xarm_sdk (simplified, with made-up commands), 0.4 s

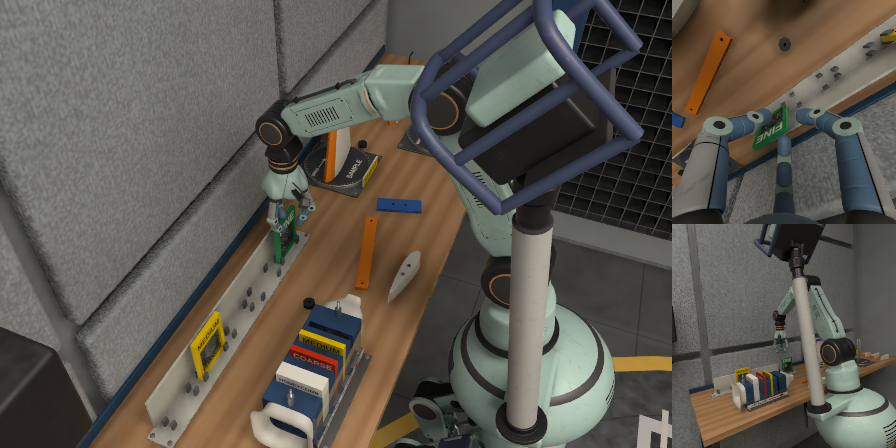R 459 -16 199, -1 0 -100, 92 39 -1, 33, tips 0 -25 147, 21 12 146, -21 13 147. Base. Camera -30 873 1148, 28 -67 -69, -92 -39 0
arm.set_servo_cartesian([459.1, -16.2, 199.0, -179.6, -0.4, 112.9])
arm.set_gripper_position(199)
arm.move_thumb(0.0, -24.7, 146.7)
arm.move_index(21.0, 12.5, 146.5)
arm.move_middle(-21.2, 12.7, 146.8)
base.move(0.0, 0.0, 0.0)

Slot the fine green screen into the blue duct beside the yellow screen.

arm.set_servo_cartesian([499.5, -69.7, 184.4, -180.0, -0.3, 95.6])
arm.move_thumb(0.0, -24.6, 146.2)
arm.move_index(21.1, 12.4, 146.2)
arm.move_middle(-21.1, 12.6, 146.3)
base.move(-0.1, -0.1, 0.0)
